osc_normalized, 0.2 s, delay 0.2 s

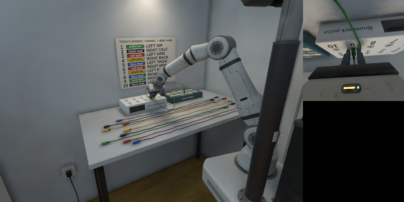R 664 313 90, 64 15 -75, -23 97 0, 19. Base. Camera -399 573 427, 92 -22 -32, -24 -97 -4

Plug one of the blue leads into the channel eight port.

[-0.045, -0.013, 0.069, 0.000, 0.000, 0.000, 0.57, 0.000, 0.000, 0.000]
